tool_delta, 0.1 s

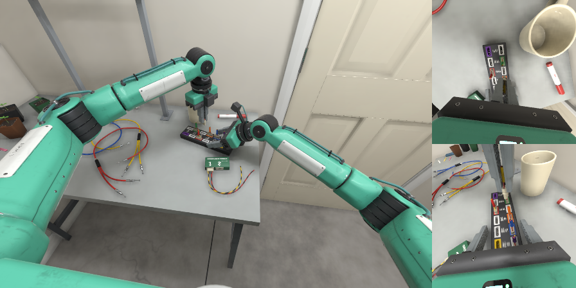R -3 497 526, -73 57 37, 45 0 89, 74. L -49 434 569, -1 100 1, 69 0 72, 6. Camera 530, 0 71 71, 100 0 0

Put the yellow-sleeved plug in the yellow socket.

R501500490500498500505 L484499500500500556494
